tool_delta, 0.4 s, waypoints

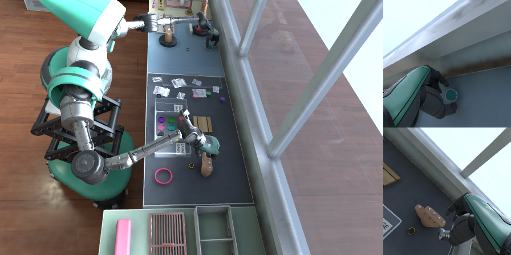R 182 902 588, 0 100 1, 97 0 25, 20, tips 15 22 124, 15 71 125, 6 43 74, -10 40 66, -22 39 60. L 279 1040 1533, 0 100 0, -87 0 -50, 26, tips 15 -19 125, 15 -75 126, 7 -43 74, -10 -40 66, -21 -39 59. Base. Camera 1827, 11 78 62, 99 -14 0

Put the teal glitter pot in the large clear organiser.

R500500500500500500501t500500500i500499500m500501499r500500499l500500500 L500500500500500500490t500493500i500508500m500500500l500500500 B500500500
